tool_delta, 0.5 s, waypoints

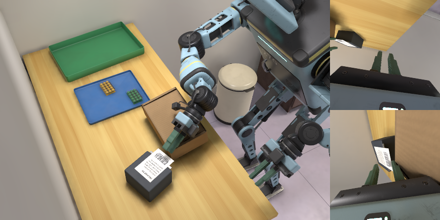R 2 982 689, -60 50 -63, 35 87 35, 36. L 268 944 545, -69 61 -39, 49 0 -87, 18. Base. Camera 1086, -1 75 66, 100 1 0

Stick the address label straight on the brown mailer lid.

R502503526498501500476 L499501504500500499500 B501500500
